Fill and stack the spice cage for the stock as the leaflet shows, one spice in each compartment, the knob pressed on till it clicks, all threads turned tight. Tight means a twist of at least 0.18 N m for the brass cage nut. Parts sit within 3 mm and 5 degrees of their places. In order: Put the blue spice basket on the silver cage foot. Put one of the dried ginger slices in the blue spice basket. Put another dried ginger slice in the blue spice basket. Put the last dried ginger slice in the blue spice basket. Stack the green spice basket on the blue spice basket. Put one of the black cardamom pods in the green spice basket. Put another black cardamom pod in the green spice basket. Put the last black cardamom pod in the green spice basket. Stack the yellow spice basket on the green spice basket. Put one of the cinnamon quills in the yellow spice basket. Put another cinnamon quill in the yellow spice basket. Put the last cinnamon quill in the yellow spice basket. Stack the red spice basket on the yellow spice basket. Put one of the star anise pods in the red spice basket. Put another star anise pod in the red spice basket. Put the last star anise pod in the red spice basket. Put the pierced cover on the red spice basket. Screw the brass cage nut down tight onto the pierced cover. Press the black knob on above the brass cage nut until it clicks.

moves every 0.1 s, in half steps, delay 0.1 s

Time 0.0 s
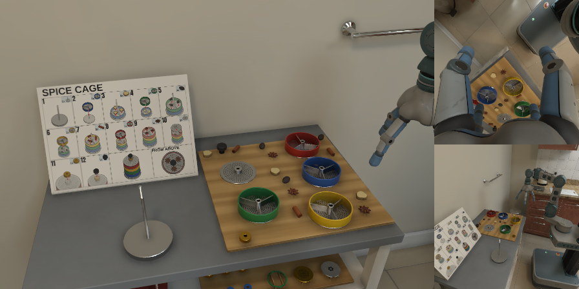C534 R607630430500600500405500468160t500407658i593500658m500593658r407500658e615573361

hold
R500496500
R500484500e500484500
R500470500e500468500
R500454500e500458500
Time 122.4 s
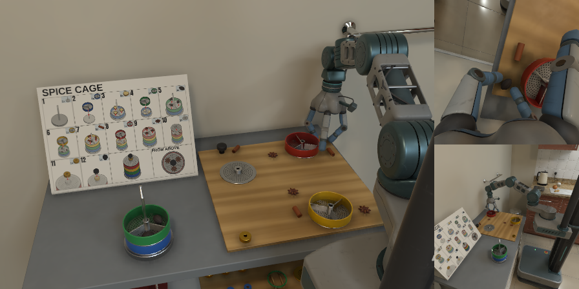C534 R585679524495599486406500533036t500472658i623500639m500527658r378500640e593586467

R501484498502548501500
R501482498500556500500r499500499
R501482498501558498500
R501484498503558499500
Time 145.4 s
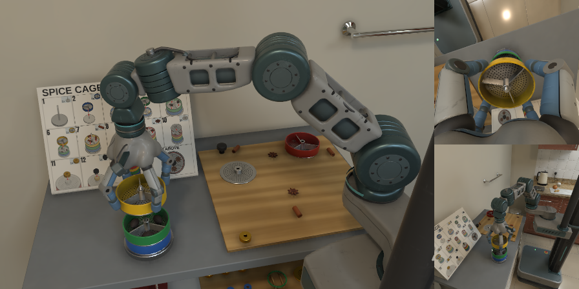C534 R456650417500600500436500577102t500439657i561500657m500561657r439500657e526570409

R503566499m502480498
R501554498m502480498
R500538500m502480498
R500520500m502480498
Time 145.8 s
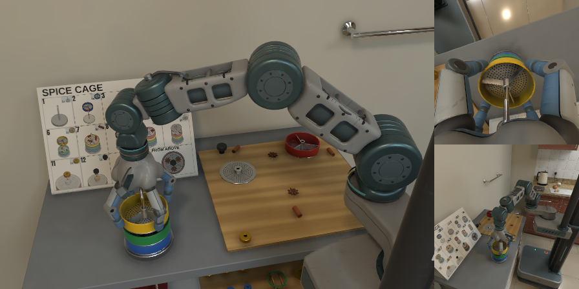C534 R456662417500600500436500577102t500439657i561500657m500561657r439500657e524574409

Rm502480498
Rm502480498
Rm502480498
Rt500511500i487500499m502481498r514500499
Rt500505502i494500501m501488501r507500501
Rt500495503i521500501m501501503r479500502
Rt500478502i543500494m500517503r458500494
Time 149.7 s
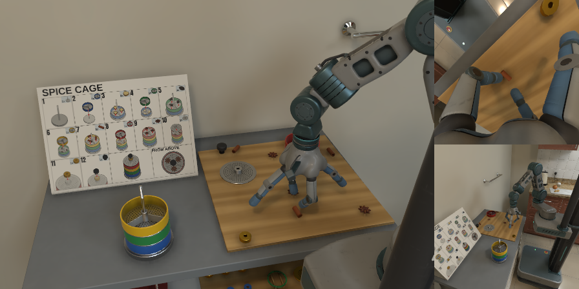C534 R550670438500600500471500596029t500476655i621500640m500524654r378500639e591552414

Rm500507503
hold
R500502500
R498518499
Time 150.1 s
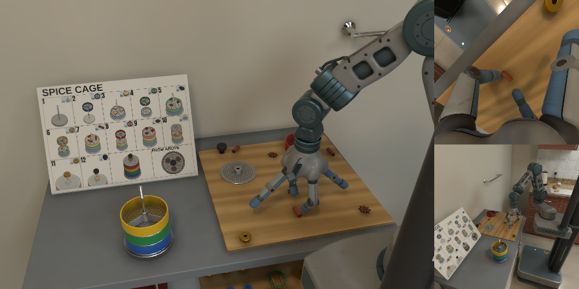C534 R550671438500600500471500596041t500470658i624500638m500530657r376500638e591552414

R498536499
R497540501
R500534500
R500520500
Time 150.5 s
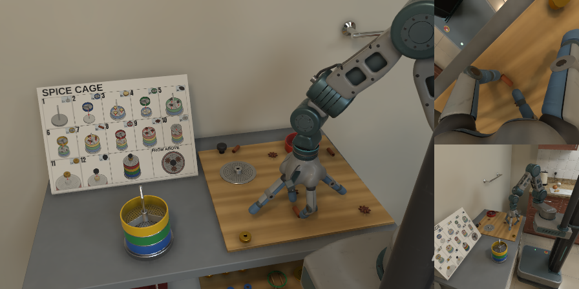C534 R550678439500600499471501596042t500470658i624500638m500530657r376500638e585555417

hold
hold
hold
hold
R502500501t500505500m500496500
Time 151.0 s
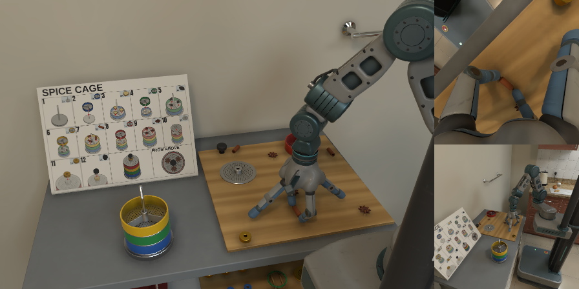C534 R550680439500600500471500596042t500470658i624500638m500530657r376500638e585555417

hold
Rt500505500m500496500
Rt500505500m500496500
Rt500505500m500496500
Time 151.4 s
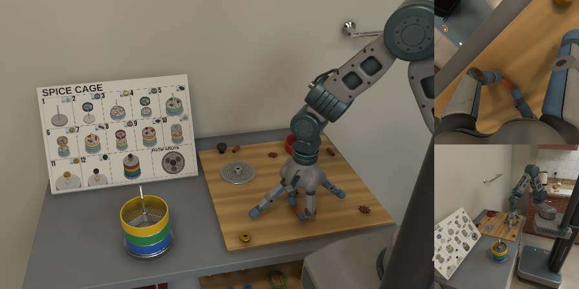C534 R550680439500600500471500596031t500476658i624500638m500526657r376500638e585555417

Rt500506500m500495500
Rt500502498i499500501m500496498r501500501
Rt500502498i497500502r503500503
R500500500i496500503r504500504
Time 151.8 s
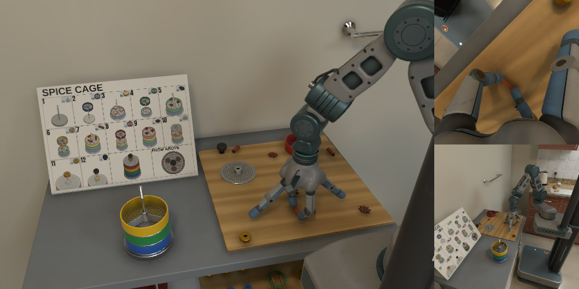C534 R550680439500600500471500596029t500477657i623500639m500525657r377500639e585555417

Ri495500504r504500504
Ri495500504
hold
Ri496500503r501500501
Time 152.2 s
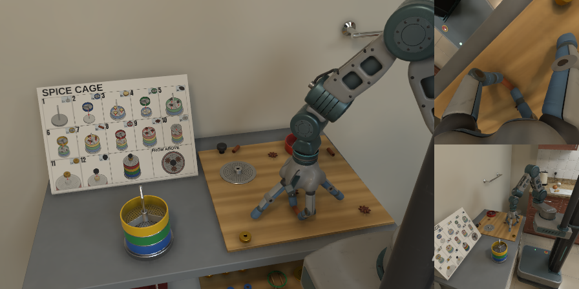C534 R550680439500600500471500596029t500477657i618500643m500525657r381500642e585555417

R500496500
R496480499
R489462496500496500500
R468444494500492500500
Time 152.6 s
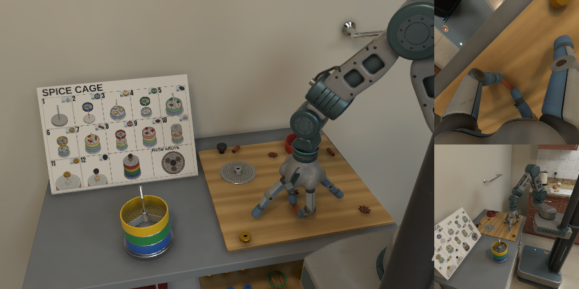C534 R549676438500600500470500595029t500477657i615500645m500525657r381500643e587553416

R446434490501488498500i499500501
R427434486501486498500
R417440485500488500500
R412446485500488500500
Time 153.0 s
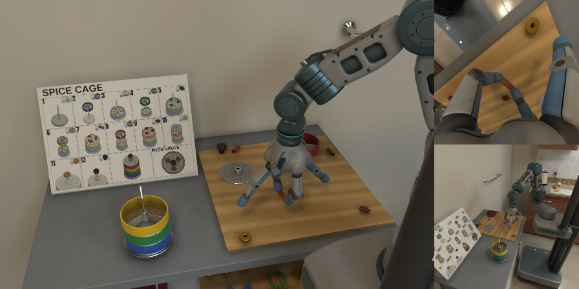C534 R537663436500600500462500593029t500477657i614500646m500525657r381500643e587551413

R410452485500486500500
R407456482500486500500
R405458481500488500500
R405460483502488501500
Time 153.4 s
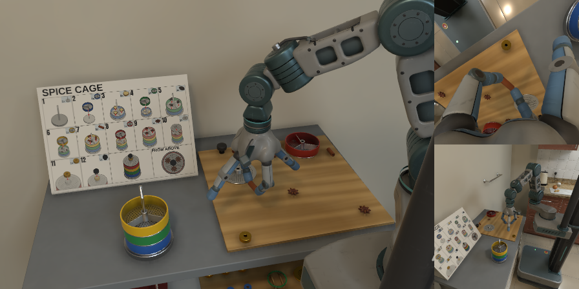C534 R518653432500600500453500589029t500477657i614500646m500525657r381500643e579551413

R405464483502488501500
R403468480500486500500
R401472480499486502500e432524501
R399476481501486503500
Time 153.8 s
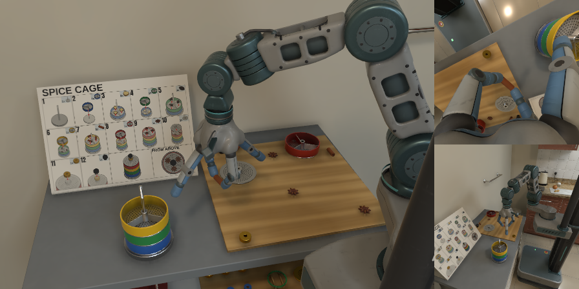C534 R494644428500600501444499583029t500477657i614500646m500525657r381500643e561555413

R401482482502486501500
R399492481500486500500
R401504482499486502500
R415522484501486503500
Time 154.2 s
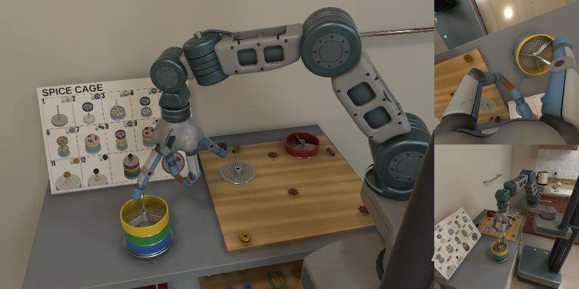C534 R475642425500600501437500578029t500477657i614500646m500525657r381500643e547560413

R433538486501488503500
R454554491501490503500
R476562496501492503500
R490556499
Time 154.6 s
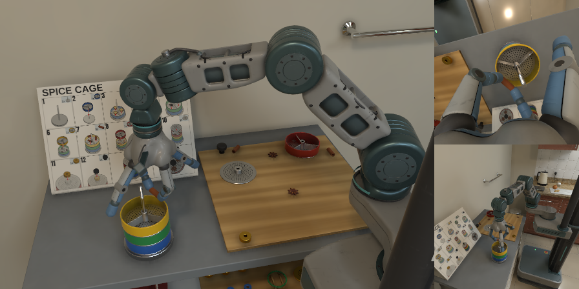C534 R462651422499600501430499572029t500477657i614500646m500525657r381500643e533567412

R497542501
R502522501
hold
hold
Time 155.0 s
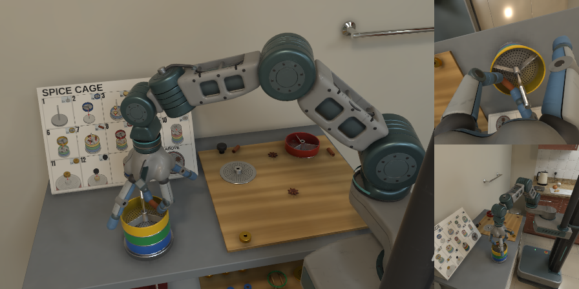C534 R461659422499600501430498571029t500477657i614500646m500525657r381500643e530570412

hold
R500500500t500501499m500497499
Rt500501500m500499500
Rt500499500m500501500
Rt500497500m500503500
hold
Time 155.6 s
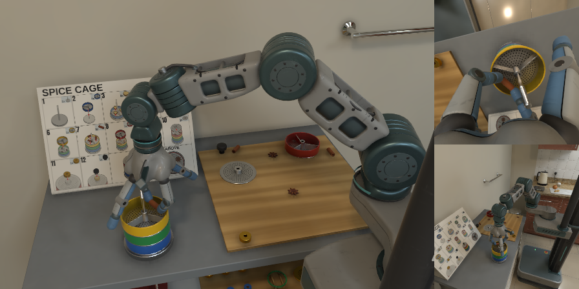C534 R461659422498600501430498571030t500477657i614500646m500526657r381500643e530570412

Rt500497500i501500500
Rt500498500i505500496r497500498
Ri507500494r496500496
Rt500499500i507500494r496500496
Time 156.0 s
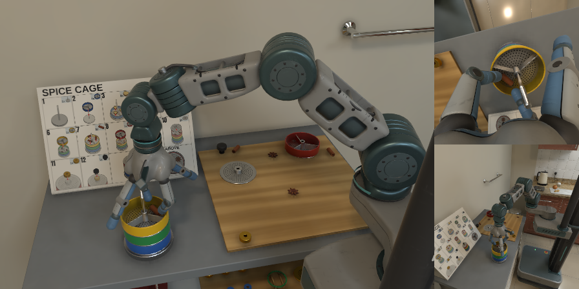C534 R461659422498600501430498571036t500473657i617500644m500528657r380500642e530570412

Rr497500497
Ri503500497r498500498
R500496500500498500500i502500498
R505476504500492500500
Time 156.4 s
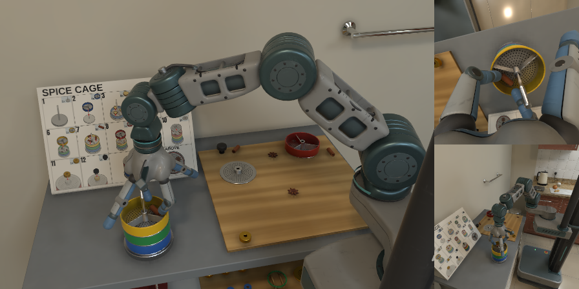C534 R461659422498600501430498571037t500472657i623500640m500528657r377500639e530570412

R512452508500482500500
R532442519500472500500
R549444531499464497500t500497500m500502500e552476515
R566456547499458497500
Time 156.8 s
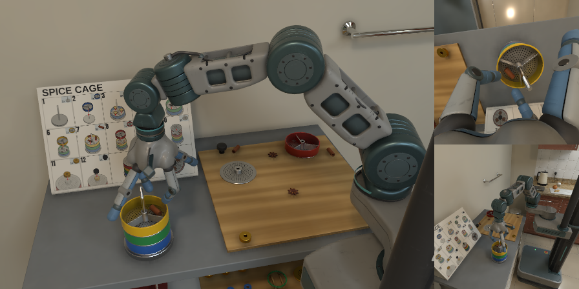C534 R466649425498600501419498559037t500472657i624500638m500528657r376500638e538565413

R575470561499454497500t500498500m500502500
R576484570499452497500
R573494573499454497500
R571502578501454498500
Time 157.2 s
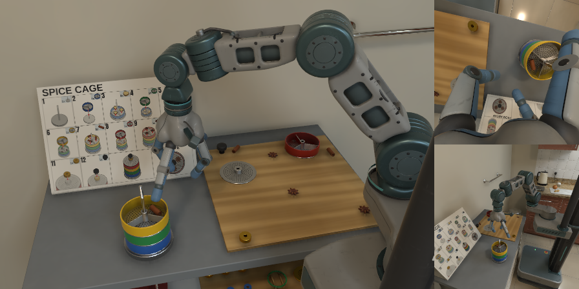C534 R480643436499600500405499532042t500469657i624500638m500530657r376500638e548562418

R568508582501454498500
R563512584501456498500
R556518586500456500500
R551520589500456500500
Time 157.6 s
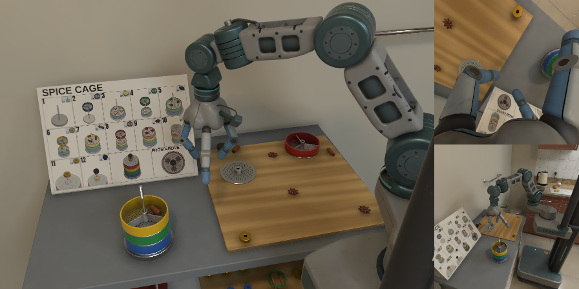C534 R496645456500600500400500494042t500469657i624500638m500530657r376500638e559561426

R547522592500456500500
R543526592500456500500
R539530593502458501500e508534545
R532532595504458501500
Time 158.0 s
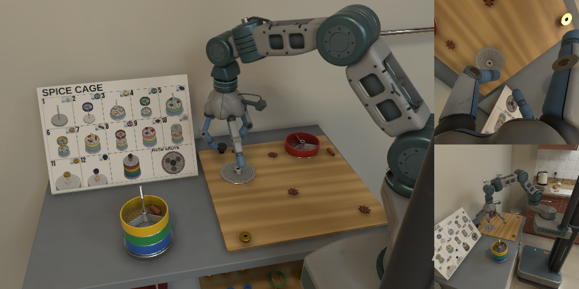C534 R504650473500600499406499466042t500469657i624500638m500530657r376500638e561564433

R527534596506456502500
R521538594505456504500
R518542592507456504500
R511548586505456504500
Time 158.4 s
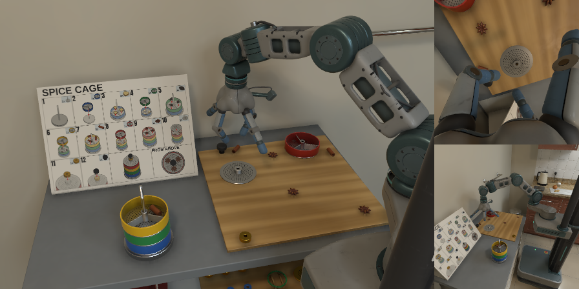C534 R511658496498600501425499434042t500469657i624500638m500530657r376500638e561575446

R504552575505458504500
R499552552504466501500
R499542529502474501500
R496524511502484501500
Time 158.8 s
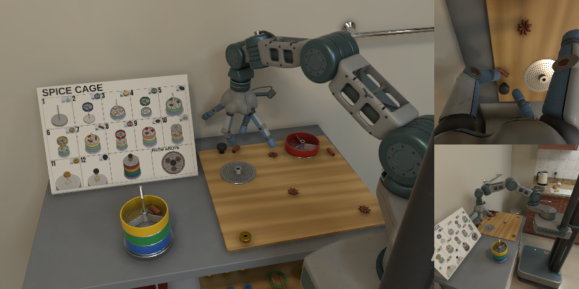C534 R513669510496600502446499416042t500469657i624500638m500530657r376500638e558586454

hold
hold
hold
R498520499497500495500
